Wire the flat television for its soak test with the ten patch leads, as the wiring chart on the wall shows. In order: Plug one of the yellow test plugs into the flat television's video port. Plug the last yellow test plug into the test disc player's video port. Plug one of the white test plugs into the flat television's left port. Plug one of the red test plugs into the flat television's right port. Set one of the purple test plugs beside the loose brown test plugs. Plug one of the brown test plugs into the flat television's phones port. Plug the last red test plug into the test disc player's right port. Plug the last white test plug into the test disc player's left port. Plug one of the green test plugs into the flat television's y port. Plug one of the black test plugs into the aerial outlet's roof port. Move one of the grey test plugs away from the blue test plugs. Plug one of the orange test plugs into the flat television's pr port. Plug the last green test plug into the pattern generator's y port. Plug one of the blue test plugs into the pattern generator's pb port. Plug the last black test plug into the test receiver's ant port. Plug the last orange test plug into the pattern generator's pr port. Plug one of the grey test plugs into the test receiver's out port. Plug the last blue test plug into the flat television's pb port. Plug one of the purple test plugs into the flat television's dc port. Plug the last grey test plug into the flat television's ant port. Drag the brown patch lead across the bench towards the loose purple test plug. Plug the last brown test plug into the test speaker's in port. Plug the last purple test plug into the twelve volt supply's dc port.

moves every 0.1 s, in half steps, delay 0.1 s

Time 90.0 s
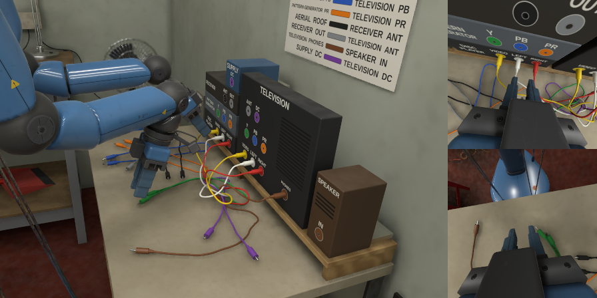C525 R457617432469594486460500591026e431552374 L492606499558577525540500408022e383556455

L553516490514502469500
L553516508506502485500
L544520513
L526524510
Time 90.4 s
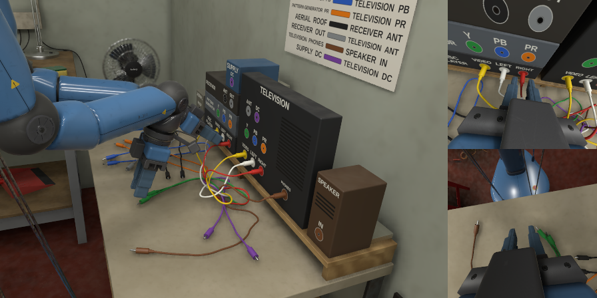C525 R457617432469594486460500591026e431552374 L502610497575558532539500408022e384556455

L509518504
L502506501
L498502499500500500478
L500500500
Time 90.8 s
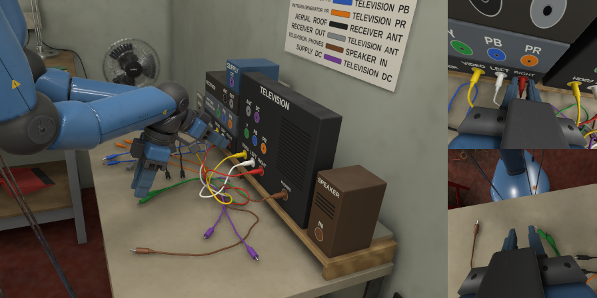C525 R457617432469594486460500591026e431552374 L506613498575557532539500408022e389555456

hold
hold
hold
hold
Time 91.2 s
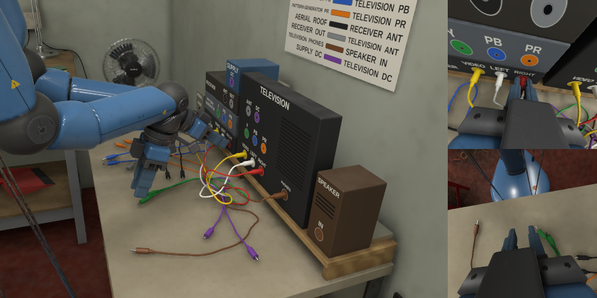C525 R457617432469594486460500591026e431552374 L506613498575557532539500408011e389555456

L504498501
L509496504
L515496506501500498500
L521494508
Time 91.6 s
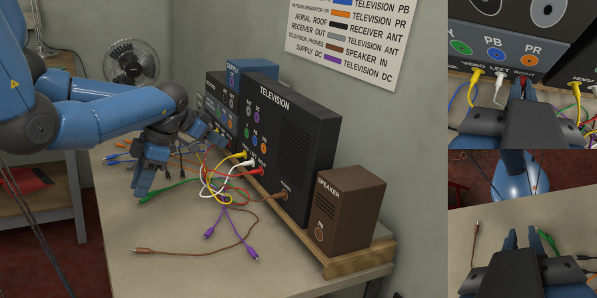C525 R456617432469594486460500591026e431552374 L506613498575558532539500408010e390555457

L521494508
L520494510
L514494508
L507496503
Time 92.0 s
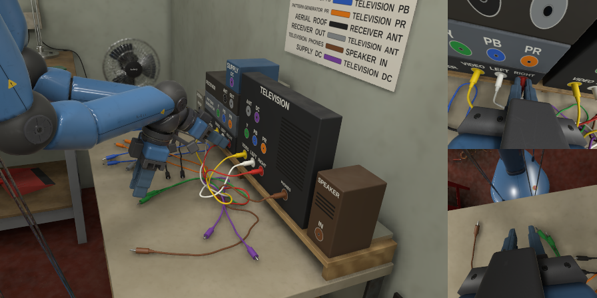C525 R456617432469594486459500591026e431552374 L506613498575558531539500408010e390555457

L504496501
L504496501501500498500
L504496501
hold
